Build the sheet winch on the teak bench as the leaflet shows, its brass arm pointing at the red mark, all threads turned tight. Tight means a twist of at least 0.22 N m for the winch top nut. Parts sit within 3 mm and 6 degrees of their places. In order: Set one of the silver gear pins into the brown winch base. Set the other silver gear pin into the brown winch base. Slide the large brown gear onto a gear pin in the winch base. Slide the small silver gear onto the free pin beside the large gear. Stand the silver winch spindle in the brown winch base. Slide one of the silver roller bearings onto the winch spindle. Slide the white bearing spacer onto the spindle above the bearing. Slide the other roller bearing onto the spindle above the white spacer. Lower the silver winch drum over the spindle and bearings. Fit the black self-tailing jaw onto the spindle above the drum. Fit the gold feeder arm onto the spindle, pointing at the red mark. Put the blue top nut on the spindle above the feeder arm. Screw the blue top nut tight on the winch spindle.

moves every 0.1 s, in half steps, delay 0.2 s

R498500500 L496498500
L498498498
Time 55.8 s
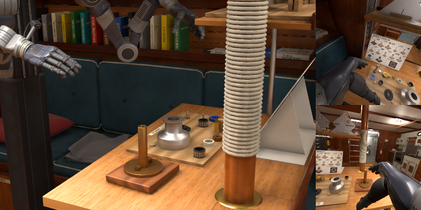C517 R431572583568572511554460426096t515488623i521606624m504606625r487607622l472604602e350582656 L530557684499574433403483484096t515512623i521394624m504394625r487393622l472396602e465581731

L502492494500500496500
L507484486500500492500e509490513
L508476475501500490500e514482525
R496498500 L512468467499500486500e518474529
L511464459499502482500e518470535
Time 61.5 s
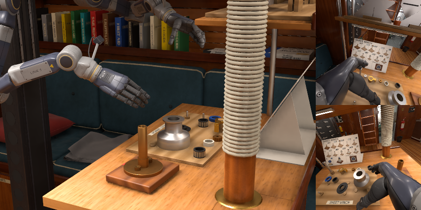C517 R479596595549570551573500431096t515488623i521606624m504606625r487607622l472604602e362590597 L527561656502570429400500498096t515512623i521394624m504394625r487393622l472396602e473543764

hold
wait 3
R496498500
R494498500
hold
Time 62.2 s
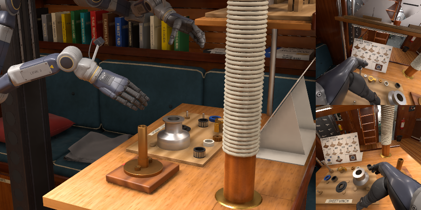C517 R479596595549571551573500431096t515488623i521606624m504606625r487607622l472604602e362589596 L527561656502570429400500498096t515512623i521394624m504394625r487393622l472396602e473543764

hold
R498498500
B503500504
B511500514
B522500527
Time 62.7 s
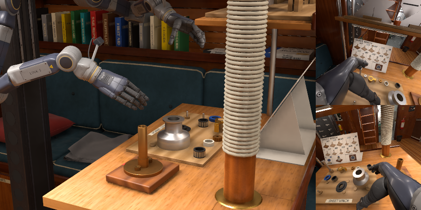C517 R479596595549571551573500431096t515488623i521606624m504606625r487607622l472604602e362590596 L527561656502570429400500498096t515512623i521394624m504394625r487393622l472396602e473543764

B532501538
B540502548
B547502556
B551502562
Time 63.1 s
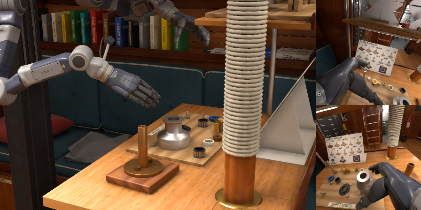C517 R494596598544570556579499438096t515488623i521606624m504606625r487607622l472604602e382589588 L536561664509570429401501488096t515512623i521394624m504394625r487393622l472396602e474543767

B553503565
B553503566
L496498502500500500500 B552503564
L496498502 B548502560
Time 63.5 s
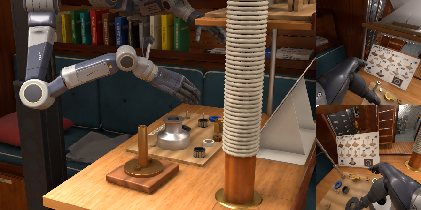C517 R528596610532571563589500455096t515488623i521606624m504606625r487607622l472604602e420589578 L557561682522571432405500470096t515512623i521394624m504394625r487393622l472396602e475543772

B543502552
B535501543
R492496500500502500500 B526501533
B517500521
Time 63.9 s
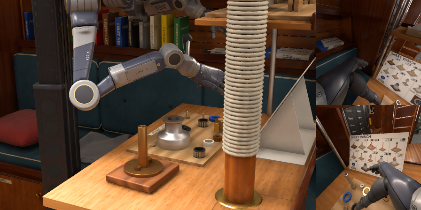C517 R556596627521571568596500471096t515488623i521606624m504606625r487607622l472604602e452590576 L572561702533571437411500454096t515512623i521394624m504394625r487393622l472396602e475543776

R492496499
hold
hold
hold
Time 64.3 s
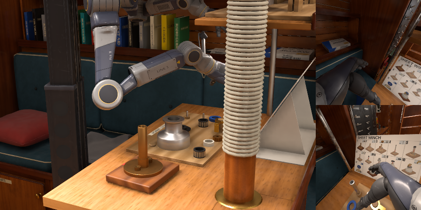C517 R563596633518571568597500475096t515488623i521606624m504606625r487607622l472604602e459590577 L575561709536571439414500449096t515512623i521394624m504394625r487393622l472396602e474543777

hold
hold
hold
hold
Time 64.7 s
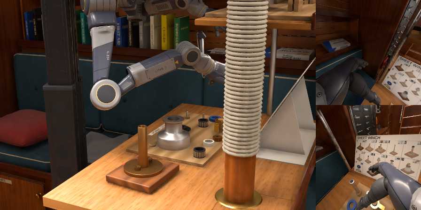C517 R562596632518571568597500475096t515488623i521606624m504606625r487607622l472604602e459590577 L574561709536571439414500449096t515512623i521394624m504394625r487393622l472396602e475543777

R494498498
hold
R498500498 L498500498
R500510498e504510498 L500510498e502510500
